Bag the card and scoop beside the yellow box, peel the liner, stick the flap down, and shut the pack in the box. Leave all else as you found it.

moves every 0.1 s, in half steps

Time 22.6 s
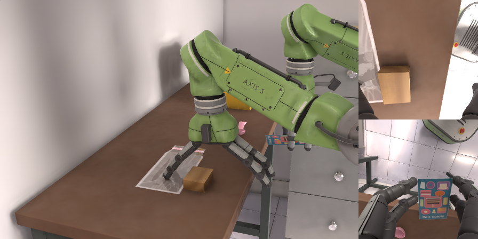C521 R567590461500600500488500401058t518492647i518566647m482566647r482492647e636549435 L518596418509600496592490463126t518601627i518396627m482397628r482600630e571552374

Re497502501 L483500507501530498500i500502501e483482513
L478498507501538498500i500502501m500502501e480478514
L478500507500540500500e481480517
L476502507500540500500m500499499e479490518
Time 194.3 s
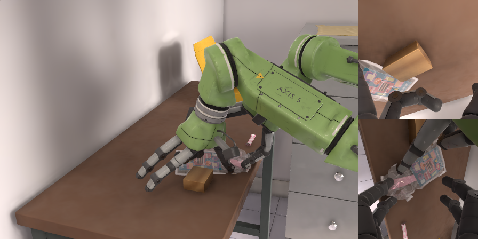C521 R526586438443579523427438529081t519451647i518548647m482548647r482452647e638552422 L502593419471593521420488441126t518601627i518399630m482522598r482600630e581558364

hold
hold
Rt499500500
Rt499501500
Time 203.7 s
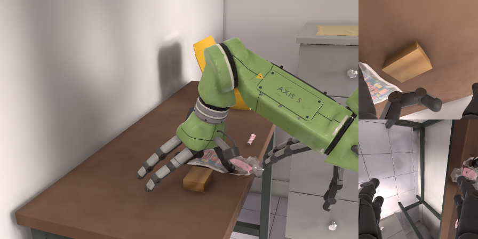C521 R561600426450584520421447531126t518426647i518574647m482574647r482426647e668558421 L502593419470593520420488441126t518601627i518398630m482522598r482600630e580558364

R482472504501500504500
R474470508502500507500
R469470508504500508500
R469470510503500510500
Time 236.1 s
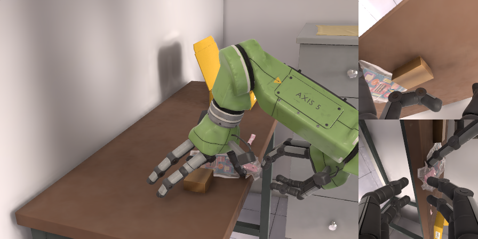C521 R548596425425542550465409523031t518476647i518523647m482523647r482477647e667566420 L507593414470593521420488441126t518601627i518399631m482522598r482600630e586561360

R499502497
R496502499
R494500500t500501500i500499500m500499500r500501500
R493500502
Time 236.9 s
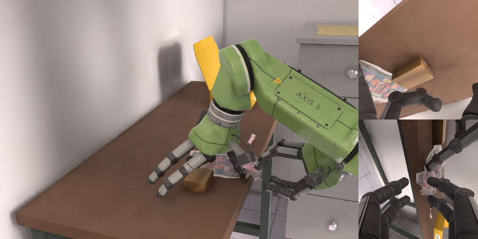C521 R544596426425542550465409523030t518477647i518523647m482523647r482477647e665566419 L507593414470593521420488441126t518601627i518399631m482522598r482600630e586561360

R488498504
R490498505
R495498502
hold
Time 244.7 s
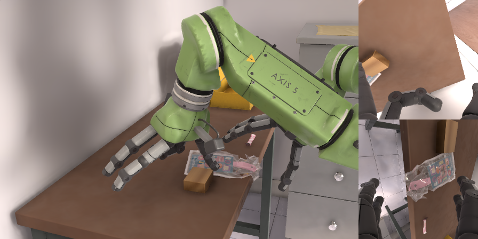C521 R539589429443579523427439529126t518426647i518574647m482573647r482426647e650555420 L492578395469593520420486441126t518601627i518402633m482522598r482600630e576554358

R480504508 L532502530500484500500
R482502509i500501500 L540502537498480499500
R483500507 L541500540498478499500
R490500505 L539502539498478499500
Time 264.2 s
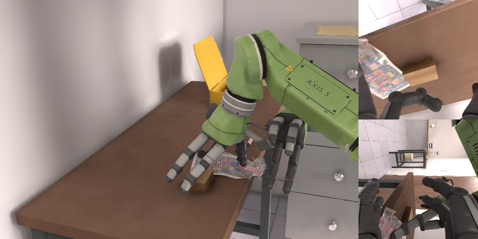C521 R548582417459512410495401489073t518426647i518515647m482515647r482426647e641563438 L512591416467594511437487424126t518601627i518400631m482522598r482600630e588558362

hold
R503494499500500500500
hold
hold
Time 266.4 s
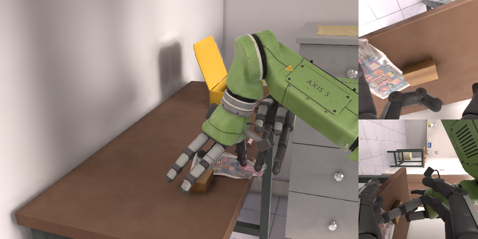C521 R542573420459512410495401489073t518426647i518515647m482515647r482426647e635559441 L512591416467594511437487424126t518601627i518400631m482522598r482600630e588558362

R492506504
R495508502
R497506501
R500504500
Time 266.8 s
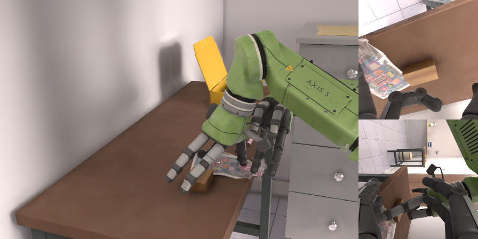C521 R540575421459512410495401489073t518426647i518515647m482515647r482426647e634558441 L512591416467594511437487424126t518601627i518400631m482522598r482600630e588558362

hold
hold
R501502498
R500504500
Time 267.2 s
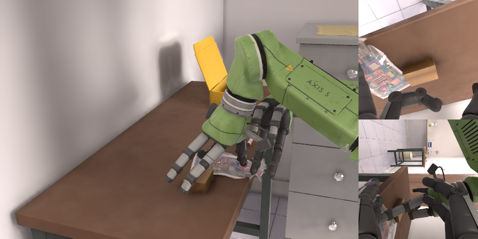C521 R540576421459512410495401489073t518426647i518515647m482515647r482426647e634559441 L512591416467594511437487424126t518601627i518400631m482522598r482600630e588558362

R500504500
R502504501
hold
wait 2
R500500500
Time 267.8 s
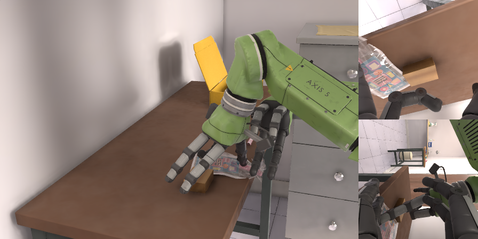C521 R540576421459512410495401489073t518426647i518515647m482515647r482427647e633559442 L512591416467594511437487424126t518601627i518400631m482522598r482600630e588558362

R500502500
R500504500
hold
hold
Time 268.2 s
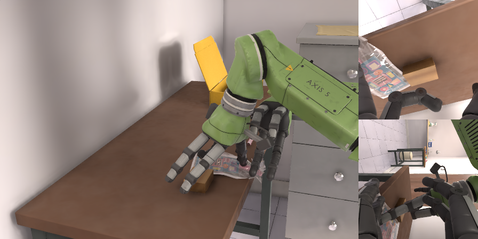C521 R540577421459512410495401489073t518426647i518515647m482515647r482428648e633559442 L512591416467594511437487424126t518601627i518400631m482522598r482600630e588558362

hold
R503496499t500515501i500536500m500536500r500520499
R503490499t500520500r500523498
R503486499r500518498
R504484499t500510498
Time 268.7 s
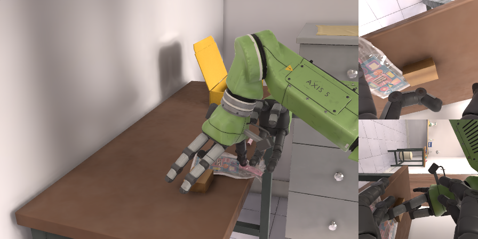C521 R540576421459512410495401489085t518442648i518543648m482543648r482448647e633558442 L512591416467594511437487424126t518601627i518400631m482522598r482600630e588558362

R511480500r500500499
R515474501r500499501
R516478503501506496500r500499500
R514486507503514492500
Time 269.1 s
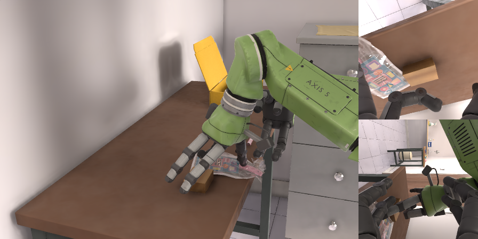C521 R542571422457513410494401488085t518449646i518550647m482550647r482450647e636559440 L512591416467594511437487424126t518601627i518400631m482522598r482600630e588558362

R514496509504522489500
R511502510505530485500
R509508512507534481500
R507510511509534482500
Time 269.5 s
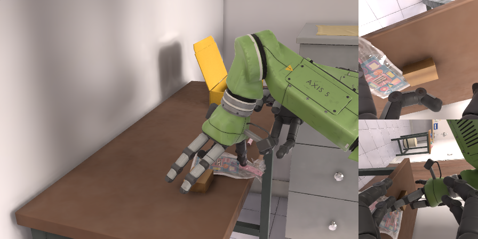C521 R544572424443522421480403487085t518449646i518550647m482550647r482450646e647562435 L512591416467594511437487424126t518601627i518400632m482522598r482600630e588558362

R507510511509534482500
R507510509507534481500
R507508509507536481500
R507510509509536482500
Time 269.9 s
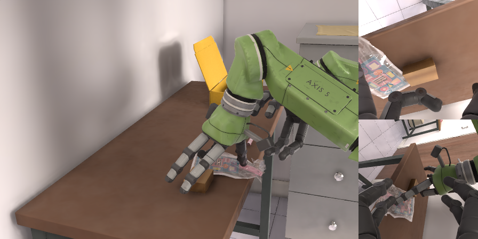C521 R544575427429535439464407489085t518449646i518550647m482550647r482450646e656563429 L512591416467594511437487424126t518601627i518400632m482522598r482600630e588558362

R507510509509534480500
R507510509507534479500
R504510506507534481500
R505510504509534482500
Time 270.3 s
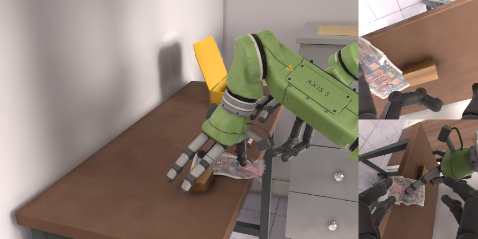C521 R545577429423547457451413494085t518449646i518550647m482550647r482450646e663562425 L512591416467594511437487424126t518601627i518400631m482522598r482600630e588558362

R504508501509534482500
R504506501509536482500
R502506501509536482500
R504508501509534480500
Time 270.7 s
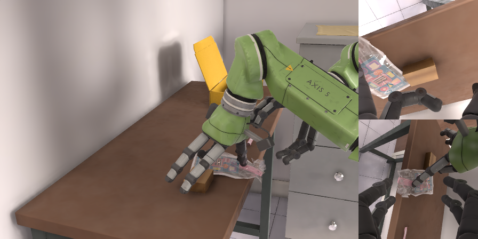C521 R546579430422559480439421503085t518449646i518550647m482550647r482450646e667561423 L512591416467594511437487424126t518601627i518400632m482522598r482600630e588558362

R502508501509534480500
R502508501509536480500
R502508501509536482500
R502506501507536481500
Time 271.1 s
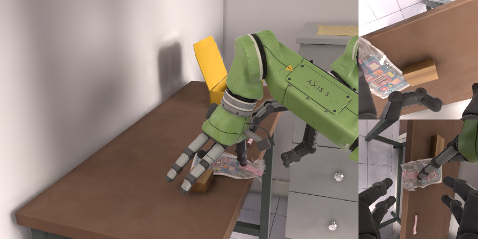C521 R546582431430572505430431516085t518449646i518550647m482550647r482450646e664558422 L512591416467594511437487424126t518601627i518400632m482522598r482600630e588558362

R502506501507534479500
R502506501509532482500
R502504501506522489500
hold
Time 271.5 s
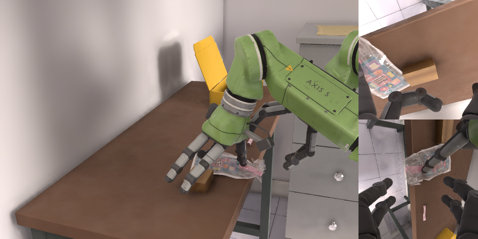C521 R547583432442578523427438528085t518449646i518550647m482550647r482450646e657555421 L512591416467594511437487424126t518601627i518400631m482522598r482600630e588558362

hold
R503500499
R501502498
R503512492502500505500
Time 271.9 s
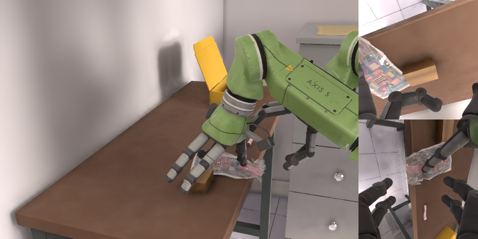C521 R546584432442578523427438529085t518449646i518550647m482550647r482450646e657555421 L512591416467594511437487424126t518601627i518400631m482522598r482600630e588558362

R506520489503500510500
R508526488504500512500
R506524489505500515500
R507528487505500515500
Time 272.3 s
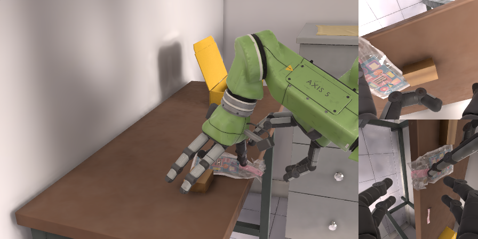C521 R547589430436572526433431527085t518449646i518550647m482550647r482450646e662559421 L512591415467594511437487424126t518601627i518400631m482522598r482600630e588558362

R507526487505500515500
R507528487505500515500
R507526487505500515500
R505516491
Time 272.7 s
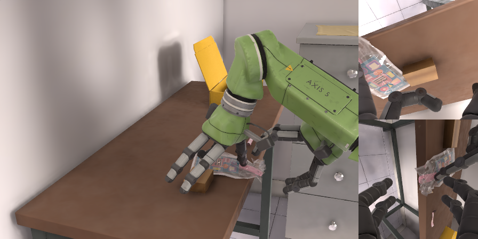C521 R548595427429565528440424524085t518449646i518550647m482550647r482450646e668562421 L512591415467594511437487424126t518601627i518400631m482522598r482600630e588558362

hold
hold
hold
R496494494501486503500 L503496499
R492490487500472506500 L503492499
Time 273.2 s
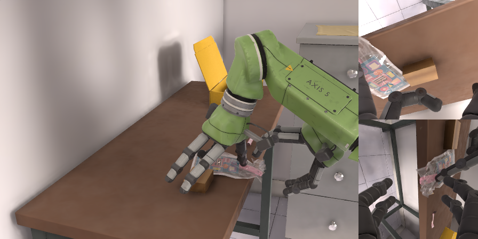C521 R548594427428564526440423522085t518449646i518550647m482550647r482450646e669562421 L512591415467594511437487424126t518601627i518400632m482522598r482600630e588558362

R493488485500466506500 L502490501
R493488485500464506500 L500488500
R491488484499466508500 L497480501
R491488484499466508500 L492472504
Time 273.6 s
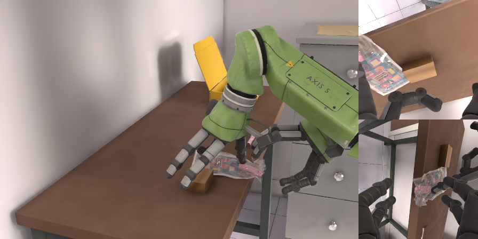C521 R545592423420560507440420507085t518449646i518550647m482550647r482450646e672562421 L512588416467594511437486424126t518601627i518401633m482522598r482600630e588557362

R491486484501466509500 L491470507498506499500
R491486484502466507500 L492478512496514499500
R492488487500466506500 L494488517492524497500
R494488487499464508500 L495496520489532496500
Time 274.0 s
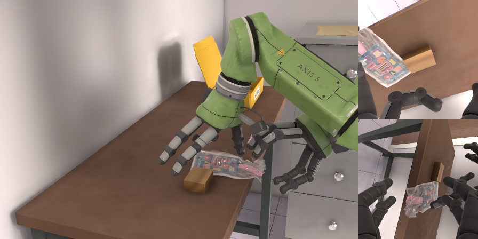C521 R543589419418556488444417493085t518449646i518550647m482550647r482450646e671563421 L510584418469594511430485431126t518601627i518401633m482522598r482600630e584555365

R499490491499464508500 L496500522489536496500
R502492494497466509500 L498500525489536496500
R505496498492468510500 L498500525489536494500
R504494499490470511500 L498500525489538494500
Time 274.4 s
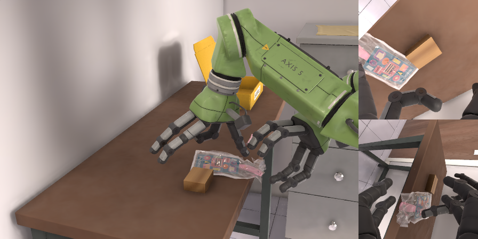C521 R543588417420550467453413482085t518449646i518550647m482550647r482450646e668564422 L509584423475596510414483453126t518601627i518401633m482522598r482600630e579552370

R506496500489470513500 L496502522489538496500
R506496500489468513500 L498502525489536496500
R508498501489468513500 L498502525489536496500
R508496503487470512500 L496500524489536496500
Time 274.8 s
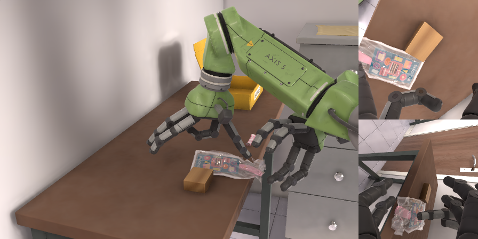C521 R544587417426540446465408480085t518449646i518550647m482550647r482450646e663566424 L509585428481598508404483479126t518601627i518401633m482522598r482600630e575549375

R508496503487470512500 L496500524489536496500
R509496503489468513500 L498500525489536496500
R509498503489468513500 L498500523489536496500
R509498503489470513500 L498500523489536496500
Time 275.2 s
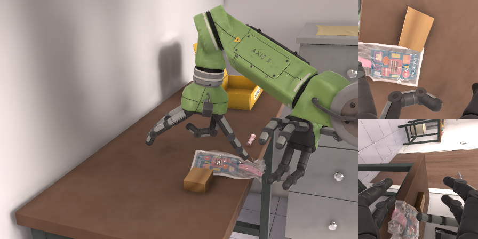C521 R546586417437528428479404482085t518449646i518550647m482550647r482450646e655566429 L508585433486599504401486507126t518601627i518401633m482522598r482600630e570546380

R509498503488470511500 L499502521489534494500
R509498503488470511500 L504506518491532495500
R509498505489468513500 L513512511494520498500
R508498503490470511500 L520516503
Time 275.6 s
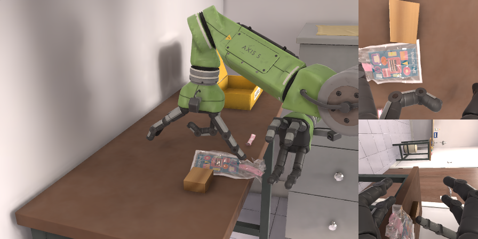C521 R548586418452516414491401487085t518449646i518550647m482550647r482450646e646565435 L508587437489599500405490529126t518601627i518401633m482522598r482600630e568544385

R506496500493482508500 L516512497
hold
hold
hold
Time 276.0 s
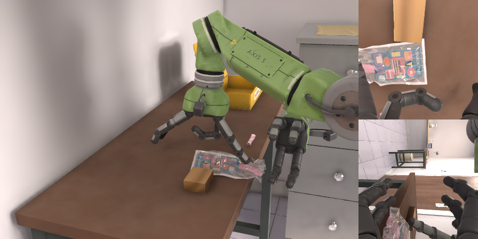C521 R549585418459511410495401490085t518449646i518550647m482550647r482450646e641563438 L510589437489599500405490529126t518601627i518401633m482522598r482600630e570545384

Lt500488510i500509504m500487525r500489507
Lt500494505i500503500m500428550r500495503
Lt500502498i500495495m500385532r500504498
Li500490492m500398508
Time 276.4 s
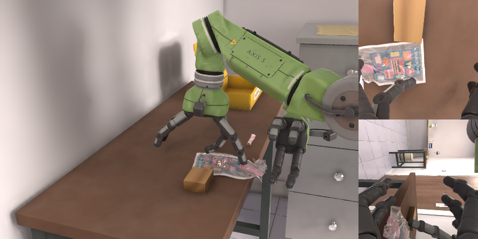C521 R549585418459511410495401490085t518449646i518550647m482550647r482450646e641563438 L510589437489599499405490528126t518596632i518405634m482465649r482597633e570545384

Lm500438484r500506496
Lm500471482
Lm500486490
Lm500493495
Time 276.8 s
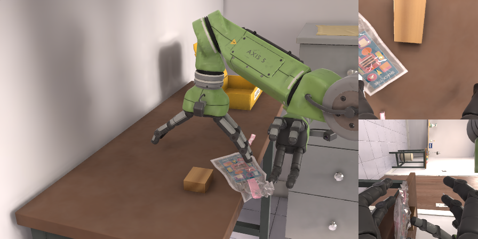C521 R549585418458511410495401490085t518449646i518550647m482550647r482450646e641563438 L510589437489599499405490528126t518601627i518398629m482401631r482602629e570545384

Lm500499499
Rt500494500i500491500m500491500r500494500
Rt500502502i500490500m500490500r500499501
Rt500502502r500499501
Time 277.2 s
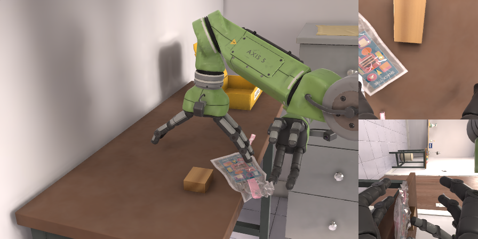C521 R549585418458511410495401490079t518448647i518543647m482543647r482447647e641563438 L510589437489599499405490528126t518601627i518398629m482398629r482602629e570545384

Rt500502502i500493501m500493501r500500501
Rt500498501i500494501m500494501r500498501
Rt500496501i500494501m500494501
Rt500496501i500493501m500493501r500497501
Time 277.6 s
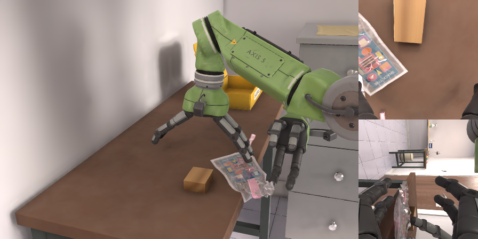C521 R549585418458511410495401490074t518446649i518536648m482536648r482445648e641563438 L510589437489599499405490528126t518601627i518398629m482398629r482602629e570545384

Rt500495500i500493500m500493500r500497500
Rt500495500i500493500m500493500r500497500
Rt500494500i500493500m500493500r500497500
Ri500493500m500493500r500497500
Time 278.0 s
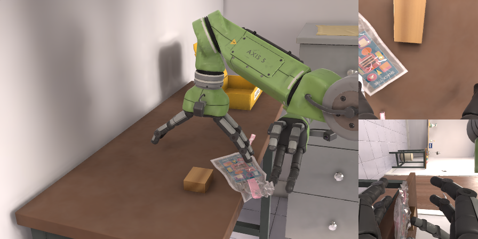C521 R549585418458512410495401490072t518439649i518528648m482528648r482441648e641563438 L510589437489599499405490528126t518601627i518398629m482398629r482602629e570545384

Rt500495500i500493500m500493500r500497501
Rt501494499i500493499m500493499r500497500
R503500499t501494499i500493499m500493499r500497500 L500498500
R510504497t500494499i500493499m500493499r500496500 L492492497
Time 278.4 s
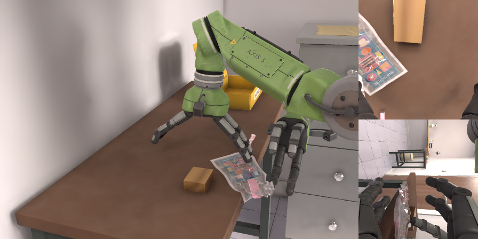C521 R549585418458512410495401490071t519433649i518520647m482521647r482438648e641563438 L510589437489599499405490528126t518601627i518398629m482398629r482602629e569545384

R517508493t500495499i500494500m500494500e504500499 L485488495e485500505
R522510491t500495499i500496500m500496500r500496500 L479490493
R522510491t500494499r500496500 L477494492
R515506495t500494498r500496499 L483502494
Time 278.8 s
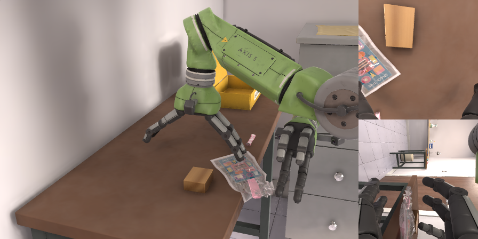C521 R553588417458512410495401490074t519425647i518515647m482515647r482432648e645564436 L505587436489599499405490528126t518601627i518398629m482398629r482602629e566545385

Rt500495498r500495499 L491506497
R503498499r500495499 L496510499
Rr500496499 L501510498
L503512499
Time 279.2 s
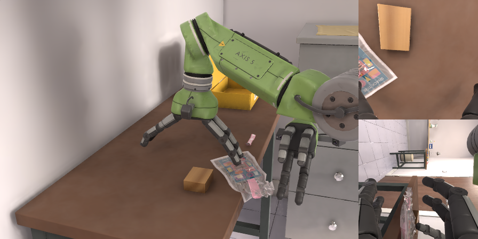C521 R553588416458512410495401490077t519421646i518515647m482515647r482427647e645564436 L504590436489599499405490528126t518601627i518398629m482398629r482602629e566545385

L503510499
Rr500499500 L503506499
hold
hold
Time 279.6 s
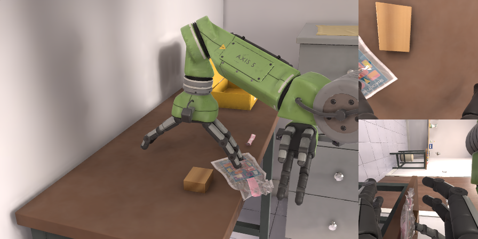C521 R553588416458512410495401490078t519421645i518515647m482515647r482426647e645564436 L504591436489599499405490528126t518601627i518398629m482398629r482602629e566546384

hold
L503502499
L503504499
L503504499
